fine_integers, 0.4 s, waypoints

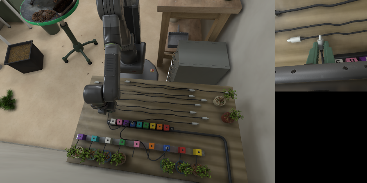R 595 -3 27, 0 0 -100, 5 100 0, 11. Base. Camera 785 221 740, -40 -11 -91, -11 99 -7
59493,-267,2690,778,31405,49,1071,0,0,0

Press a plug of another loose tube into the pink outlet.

60667,-2215,2838,-6752,30654,-54,0,-1,-22,-2
